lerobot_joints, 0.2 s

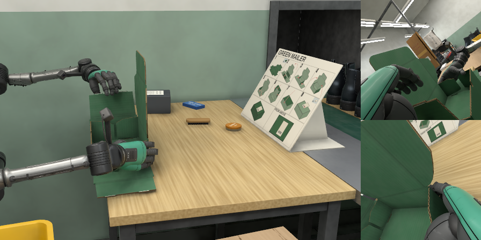R joints 1 17 4 101 83 -56 13, 477 -130 809, 0 96 -27, 99 -3 -12, 96, tips 24 -19 118, 21 119 115, 4 118 117, -12 118 115, -28 113 96. L joints 22 40 -17 99 119 -63 -76, 471 104 891, 13 -70 -71, -12 70 -71, 69, tips 15 -4 124, 21 -88 125, 4 -88 125, -12 -88 122, -27 -89 109. Torso joints 227. Base. Camera 231 -1189 1211, 34 89 -29, 93 -36 0
{"right_j1.pos": 0.5, "right_j2.pos": 16.6, "right_j3.pos": 4.1, "right_j4.pos": 101.4, "right_j5.pos": 83.5, "right_j6.pos": -55.5, "right_j7.pos": 13.4, "right_grip.pos": 100, "right_thumb_x.pos": 23.9, "right_thumb_y.pos": -19.3, "right_thumb_z.pos": 117.9, "right_index_x.pos": 20.7, "right_index_y.pos": 119.4, "right_index_z.pos": 115.3, "right_middle_x.pos": 3.9, "right_middle_y.pos": 118.2, "right_middle_z.pos": 117.4, "right_ring_x.pos": -12.5, "right_ring_y.pos": 118.4, "right_ring_z.pos": 114.9, "right_little_x.pos": -27.9, "right_little_y.pos": 112.8, "right_little_z.pos": 96.1, "left_j1.pos": 21.8, "left_j2.pos": 40.0, "left_j3.pos": -17.1, "left_j4.pos": 98.8, "left_j5.pos": 118.7, "left_j6.pos": -63.1, "left_j7.pos": -76.2, "left_grip.pos": 71, "left_thumb_x.pos": 15.3, "left_thumb_y.pos": -4.4, "left_thumb_z.pos": 124.3, "left_index_x.pos": 20.8, "left_index_y.pos": -88.1, "left_index_z.pos": 125.3, "left_middle_x.pos": 4.1, "left_middle_y.pos": -87.8, "left_middle_z.pos": 125.1, "left_ring_x.pos": -12.1, "left_ring_y.pos": -88.5, "left_ring_z.pos": 121.7, "left_little_x.pos": -27.1, "left_little_y.pos": -89.4, "left_little_z.pos": 109.1, "t1.pos": 227.0, "forward.pos": 0.0, "left.pos": 0.0, "turn_left.pos": 0.0}

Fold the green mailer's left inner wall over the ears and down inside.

{"right_j1.pos": 0.2, "right_j2.pos": 16.1, "right_j3.pos": 4.2, "right_j4.pos": 101.1, "right_j5.pos": 84.0, "right_j6.pos": -55.3, "right_j7.pos": 11.8, "right_grip.pos": 100, "right_thumb_x.pos": 15.6, "right_thumb_y.pos": -20.8, "right_thumb_z.pos": 117.0, "right_index_x.pos": 20.6, "right_index_y.pos": 118.1, "right_index_z.pos": 115.9, "right_middle_x.pos": 3.9, "right_middle_y.pos": 117.3, "right_middle_z.pos": 118.1, "right_ring_x.pos": -12.5, "right_ring_y.pos": 116.8, "right_ring_z.pos": 115.6, "right_little_x.pos": -27.9, "right_little_y.pos": 110.7, "right_little_z.pos": 98.0, "left_j1.pos": 30.7, "left_j2.pos": 37.2, "left_j3.pos": -23.6, "left_j4.pos": 92.8, "left_j5.pos": 118.8, "left_j6.pos": -69.3, "left_j7.pos": -76.8, "left_grip.pos": 70, "left_thumb_x.pos": 14.3, "left_thumb_y.pos": -5.9, "left_thumb_z.pos": 124.3, "left_index_x.pos": 20.9, "left_index_y.pos": -88.0, "left_index_z.pos": 125.3, "left_middle_x.pos": 4.1, "left_middle_y.pos": -88.0, "left_middle_z.pos": 124.8, "left_ring_x.pos": -12.1, "left_ring_y.pos": -88.3, "left_ring_z.pos": 121.7, "left_little_x.pos": -27.5, "left_little_y.pos": -91.8, "left_little_z.pos": 108.4, "t1.pos": 225.7, "forward.pos": -0.1, "left.pos": 0.0, "turn_left.pos": 0.0}
